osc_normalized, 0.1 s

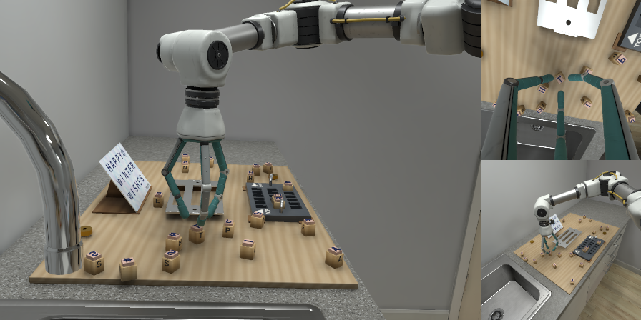R 390 -536 67, 0 0 -100, -55 84 0, 37, tips 0 -25 199, 21 12 200, -22 12 200. Base. Camera 836 40 360, -67 -70 -25, -73 68 5

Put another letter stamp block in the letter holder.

[-0.003, 0.000, -0.020, 0.000, 0.000, 0.000, 0.58, 0.000, 0.000, 0.000, 0.000, 0.000, 0.000, 0.000, 0.000, 0.000, 0.000, 0.000, 0.000]
